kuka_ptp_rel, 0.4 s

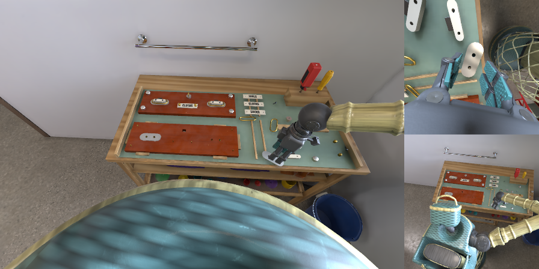R joints 116 54 43 132 87 55 -1, 526 -208 68, -1 12 -99, -96 29 4, 50. Torso joints 664. Base. Camera 120 15 701, 55 13 -82, 22 -97 0

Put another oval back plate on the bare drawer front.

PTP_REL {A1 -2.83, A2 -1.78, A3 -1.03, A4 -0.78, A5 -3.89, A6 -2.01, A7 3.36}
